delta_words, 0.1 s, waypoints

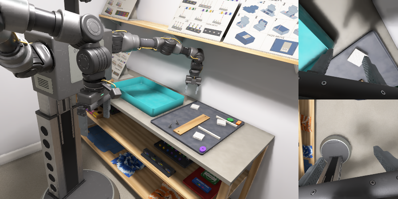R -139 385 581, 0 100 0, -38 0 -92, 110. L 372 625 1451, 0 100 0, 99 0 -13, 67. Base. Camera 733, 4 44 90, 100 -9 0

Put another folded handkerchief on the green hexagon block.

R right 0 tipaway 0 L left 1 tipaway 0 B581496437
